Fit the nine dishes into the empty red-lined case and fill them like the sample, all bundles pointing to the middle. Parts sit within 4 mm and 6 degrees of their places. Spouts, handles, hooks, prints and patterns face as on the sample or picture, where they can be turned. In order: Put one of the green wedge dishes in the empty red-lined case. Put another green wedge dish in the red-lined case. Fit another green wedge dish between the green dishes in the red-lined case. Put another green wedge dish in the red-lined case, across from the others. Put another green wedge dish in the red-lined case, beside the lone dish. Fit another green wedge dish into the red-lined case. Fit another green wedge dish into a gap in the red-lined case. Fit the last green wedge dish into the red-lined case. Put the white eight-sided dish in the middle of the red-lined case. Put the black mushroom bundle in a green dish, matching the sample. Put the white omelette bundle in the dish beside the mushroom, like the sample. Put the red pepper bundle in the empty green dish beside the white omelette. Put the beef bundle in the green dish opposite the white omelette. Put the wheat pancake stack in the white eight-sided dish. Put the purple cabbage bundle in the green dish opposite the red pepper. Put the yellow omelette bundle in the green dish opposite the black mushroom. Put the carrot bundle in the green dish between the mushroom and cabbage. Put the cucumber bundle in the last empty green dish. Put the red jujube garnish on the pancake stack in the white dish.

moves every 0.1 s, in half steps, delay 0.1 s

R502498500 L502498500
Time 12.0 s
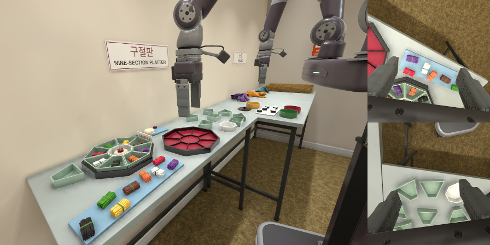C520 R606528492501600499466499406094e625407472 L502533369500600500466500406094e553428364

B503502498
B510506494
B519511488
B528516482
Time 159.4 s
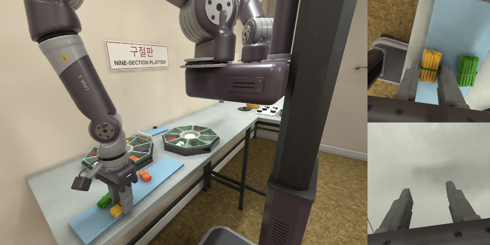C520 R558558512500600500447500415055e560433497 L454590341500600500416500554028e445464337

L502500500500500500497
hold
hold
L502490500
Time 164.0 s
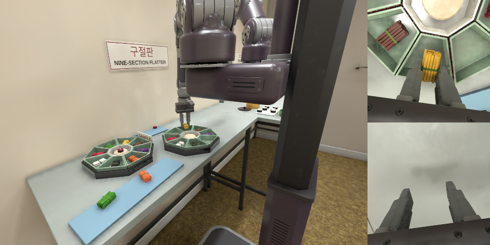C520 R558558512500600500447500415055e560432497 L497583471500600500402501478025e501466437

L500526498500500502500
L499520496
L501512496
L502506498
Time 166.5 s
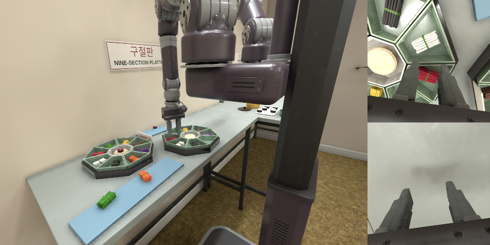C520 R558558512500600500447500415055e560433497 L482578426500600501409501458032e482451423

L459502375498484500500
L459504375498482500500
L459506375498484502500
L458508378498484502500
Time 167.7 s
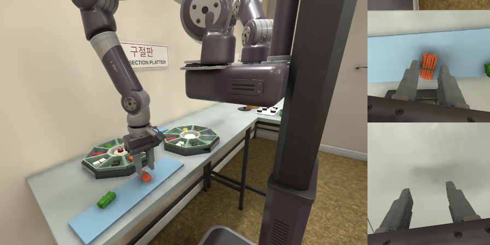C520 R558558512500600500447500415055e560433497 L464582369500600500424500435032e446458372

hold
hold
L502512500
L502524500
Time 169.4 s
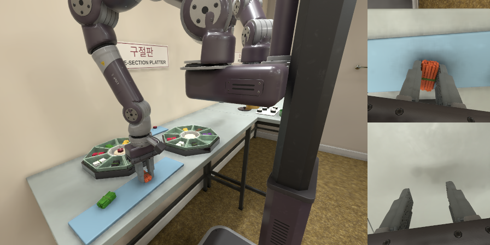C520 R558558512500600500447500415055e561433497 L464590370500600500424500435026e445466372

L502484498
L502472500
L510464508500498500500
L522460520500496500500
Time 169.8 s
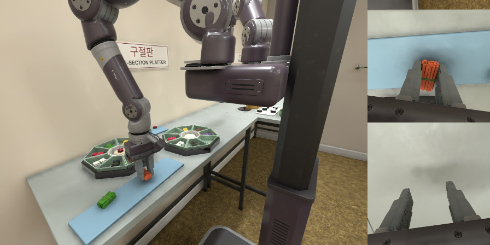C520 R558558512500600500447500415055e561433497 L464586370500600500424500435026e446460374

L541460541500494500500
L559466560500492500500
L571476574502490500500
L581484580502490500500
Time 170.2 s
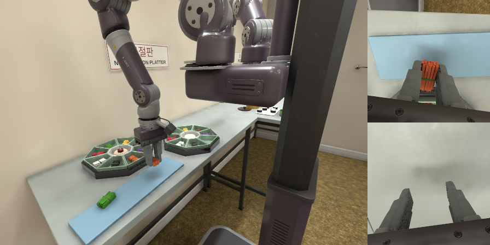C520 R558558512500600500447500415055e560433497 L474578380500600499427499431026e457454394

L583492582502488500500
L583498580502488498500
L583500580502490498500
L581500580504490497500
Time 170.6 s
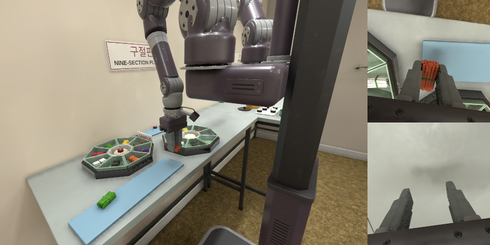C520 R558558512500600500447500415055e561433497 L491576398499600499434498425026e486452420

L581504580504488497500
Re500498508 L579506582502488498500e562498516
Re499498506 L579508580502488498500e596500524
L576510577502488500500
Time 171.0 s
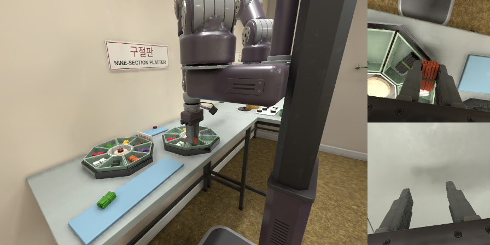C520 R558558512500600500447500415055e560432497 L509577417500600500441500420026e511451427

L568512566502492500500
L553510555502494500500
L535506536502494498500
L520504521
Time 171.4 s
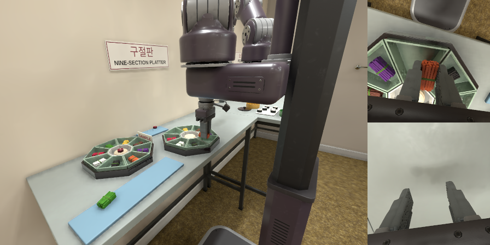C520 R558558512500600500447500415055e560432497 L522580430499600500446499416026e523453429

hold
L502500502
hold
hold
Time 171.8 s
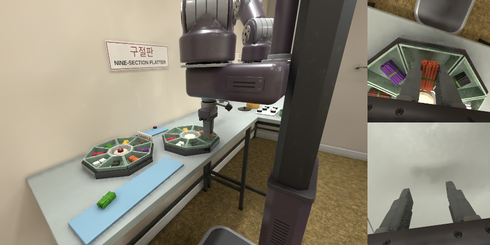C520 R558558512500600500447500415055e560432497 L524580432500600500446500416026e523453429

L499508496
L499518496
L499526496
L500528498
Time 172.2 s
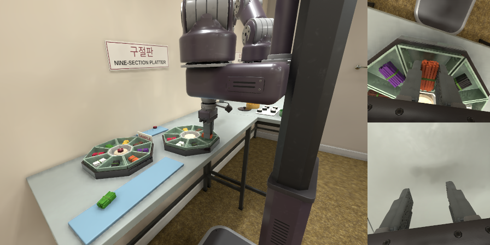C520 R558558512500600500447500415055e560432497 L524583432500600500446500416026e523457430

L500526498
L500520498
L500514498
L500508498
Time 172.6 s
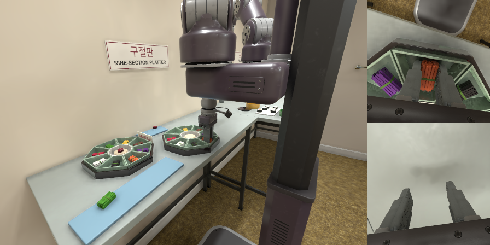C520 R558558512500600500447500415055e560432497 L524589432500600500446500416026e523462431

hold
hold
L501498496500500500506
hold
hold
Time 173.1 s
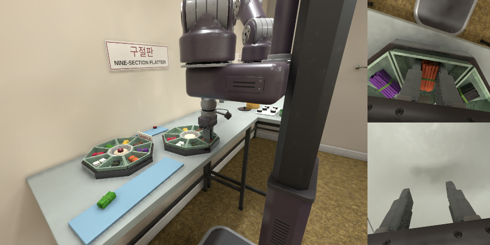C520 R558558512500600500447500415055e560433497 L524590432500600500446500416026e523462431

hold
hold
hold
L500496498
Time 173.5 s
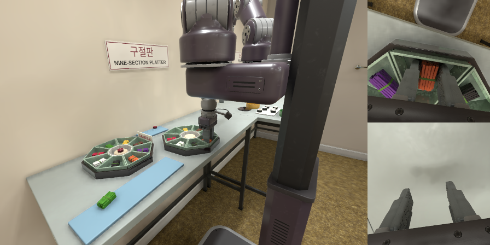C520 R558558512500600500447500415055e560433497 L524590432500600500446500416032e523462431

L500486498
L500474498
L497466493500502500500
L489462484500506500500
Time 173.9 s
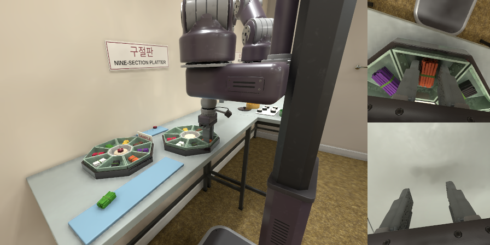C520 R558558512500600500447500415055e560433497 L524586432500600500446500416032e523458430

L469466467500514500500
L449472447500524500500
L431482428500532500500
L418490412500540502500
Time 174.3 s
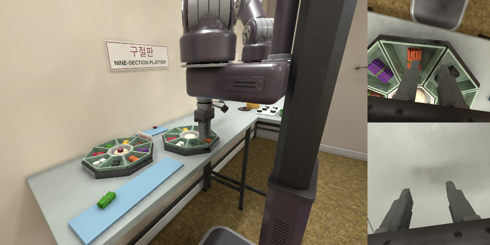C520 R558558512500600500447500415055e560433497 L515579423501600500435501424032e512452428

L413496407500542502500
L411500407498542502500
L411500407498542502500
L412500405500542502500
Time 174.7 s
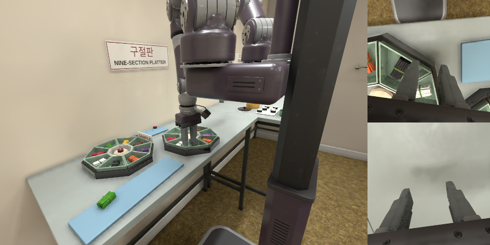C520 R558558512500600500447500415055e560433497 L496578404501600500414501448032e484454419

L412500405501542504500
L412500405499542504500
L413502407496542503500
L412502405496542503500
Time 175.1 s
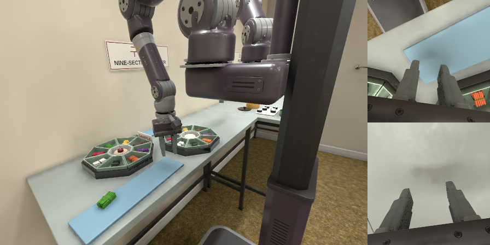C520 R558558512500600500447500415055e560433497 L477578384501600501402501478032e455455391

L410504405498542502500
L411508407498542502500
L413510409496542503500
L416512412496540503500
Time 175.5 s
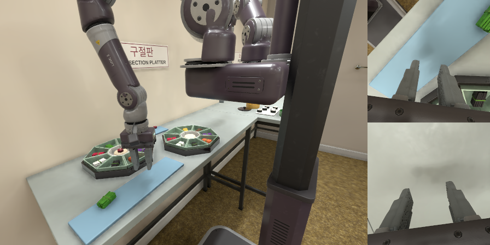C520 R558558512500600500447500415055e560433497 L458580364501600501401501510032e445453360

L429512426498534502500
L441510440498528502500
L459506459498520502500
L477504476498510500500
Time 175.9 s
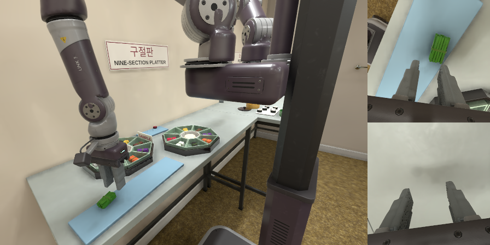C520 R558558512500600500447500415055e560433497 L444582349500600501406500534032e444455348

L489502488498504500500
hold
hold
hold
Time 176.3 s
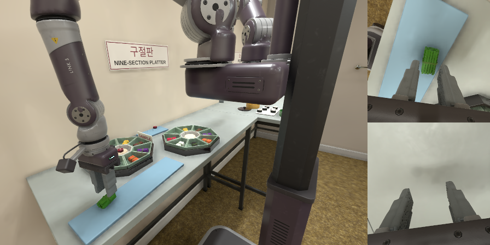C520 R558558512500600500447500415055e560433497 L441583347500600500407500537032e444456347

hold
hold
L502498500
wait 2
L505512503500498500500
L505524507500496500500
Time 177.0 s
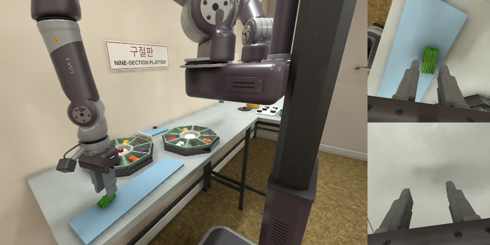C520 R558558512500600500447500415055e560433497 L441583347500600500407500537032e444457347

L503528506
L502526502
L502518500
L502510498
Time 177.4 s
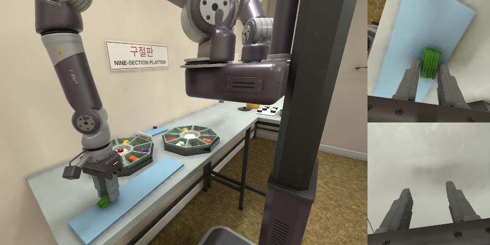C520 R558558512500600500447500415055e560433497 L442589348501600500406501535032e443462348

hold
hold
hold
L500498500500500502497
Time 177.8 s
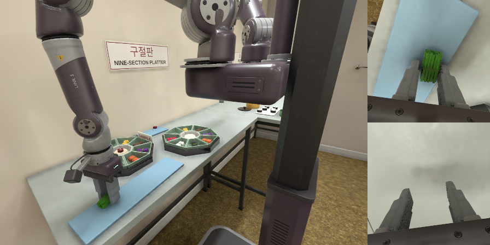C520 R558558512500600500447500415055e560433497 L442590348500600500406500535032e442463348

L502498500500500502496
hold
L502498500500498500497
hold
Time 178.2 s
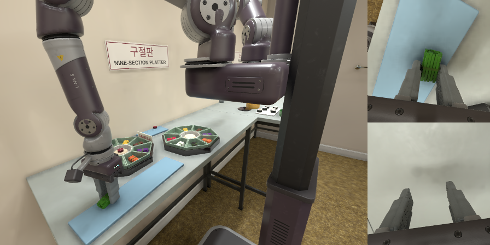C520 R558558512500600500447500415055e560433497 L442590348500600500406500535025e443463348

hold
L502492498
L502478498
L505466505500498500500
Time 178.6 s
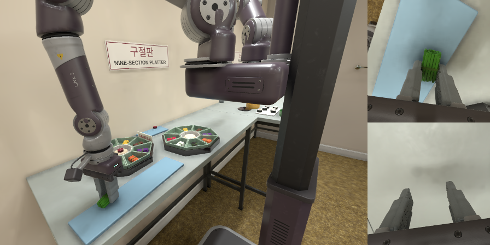C520 R558558512500600500447500415055e560433497 L442588348500600500406500535025e443461348

L510460518500494500500
L516460542502486500500
L524462571502476500500
L532470594500468500500
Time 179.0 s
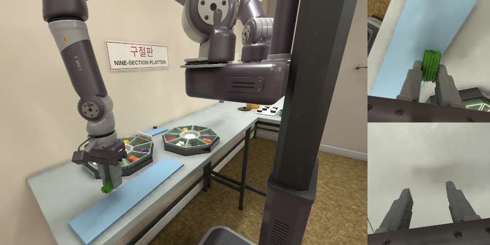C520 R558558512500600500447500415055e560433497 L445580357500600500403500524025e445452357

L539480607500462500500
L542488612502460500500
Re500500498 L542494612502460500500e527498619
L544498612504460499500
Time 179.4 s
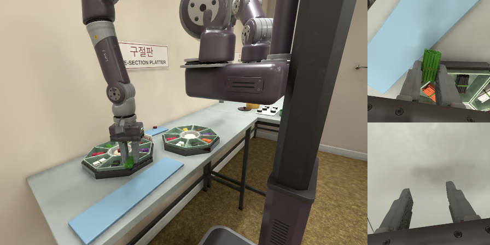C520 R558558512500600500447500415055e560433497 L454577382499600499400499495025e450449383

L542500612504460499500
L541500614502460500500
L543500614502460498500
L542500612504460497500
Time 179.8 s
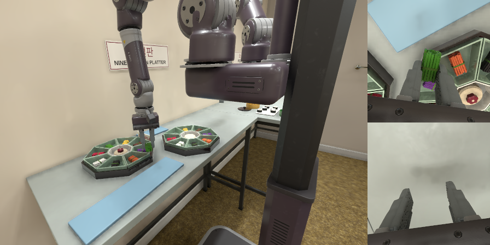C520 R558558512500600500447500415055e560433497 L463577407500600499406499465025e463449407

L538500613504460499500
L538502611502460500500
L540506610502458500500
L540508612502460500500
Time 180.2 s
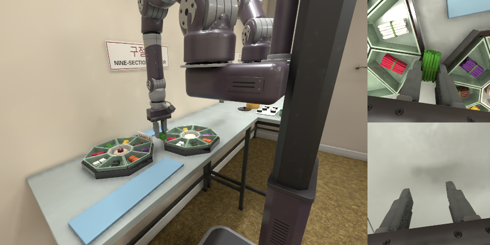C520 R558558512500600500447500415055e560433497 L471578431500600500422500438025e477451421

L539508615502462500500
L536508601502464500500
L531508584502470500500
L522508561502478500500
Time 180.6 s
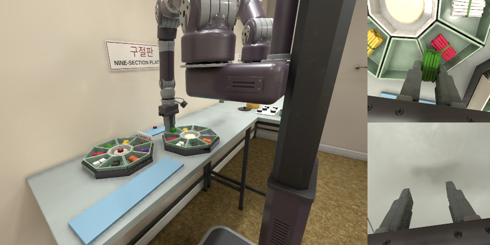C520 R558558512500600500447500415055e560433497 L479580454500600499441499419025e487457430

L514506538502486500500
L508502519502492500500
L503500506
hold
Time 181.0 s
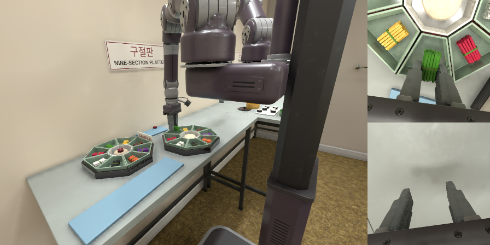C520 R558558512500600500447500415055e560432497 L481581459500600500447500415025e489459432

hold
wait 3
L497498496
hold
hold
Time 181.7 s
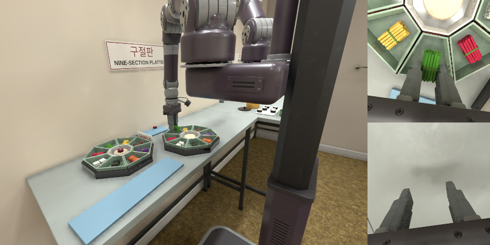C520 R558558512500600500447500415055e560433497 L481581459500600500447500415025e489459432

hold
L502508498
L501518496
L501526496
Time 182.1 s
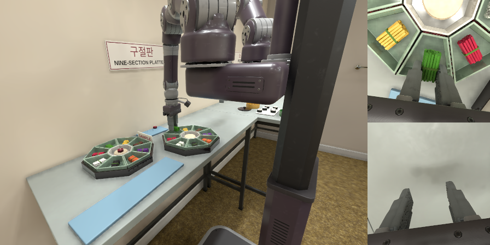C520 R558558512500600500447500415055e560433497 L481583459500600500447500415025e489461432

L500530498
L500526498
L500520498
L501512496
